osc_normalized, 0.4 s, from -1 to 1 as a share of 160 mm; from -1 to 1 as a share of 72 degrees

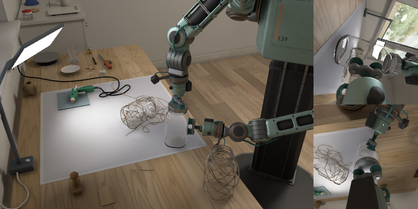R 443 -351 168, 1 0 -100, 62 79 1, 0. L 436 -315 84, 24 -97 1, 0 1 100, 0. Camera 1340 39 777, -75 -40 -52, -46 89 -2

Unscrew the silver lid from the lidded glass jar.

[-0.004, 0.002, 0.094, -0.003, 0.002, -0.018, -1.00, -0.001, -0.001, 0.000, 0.000, 0.000, 0.000, 1.00]
